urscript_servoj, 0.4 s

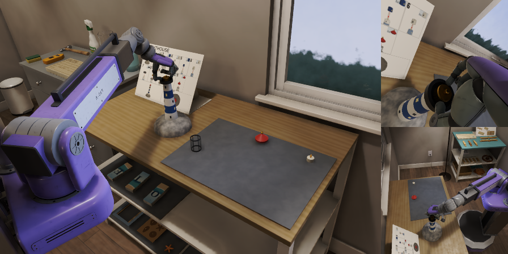R joints -40 97 97 -31 -78 58, 596 353 1047, -1 -1 -100, 96 -29 0, 15, tips 17 22 106, 17 72 106, 7 33 73, -7 29 67, -17 31 59. Torso joints 676. Camera 23 -703 1565, 45 71 -54, 81 -58 -9
servoj([-0.7053, 1.6971, 0.097, -0.5471, -1.3541, 1.0205])
rq_move(213)
set_thumb([0.017, 0.022, 0.106])
set_index([0.017, 0.072, 0.106])
set_middle([0.007, 0.033, 0.073])
set_ring([-0.007, 0.029, 0.067])
set_little([-0.017, 0.031, 0.059])
set_torso([0.676])

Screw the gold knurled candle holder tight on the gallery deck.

servoj([-0.5573, 1.7036, 0.064, -0.0389, -1.0616, 0.0721])
rq_move(207)
set_thumb([0.017, 0.022, 0.104])
set_index([0.017, 0.072, 0.105])
set_middle([0.006, 0.036, 0.086])
set_ring([-0.009, 0.031, 0.076])
set_little([-0.018, 0.032, 0.066])
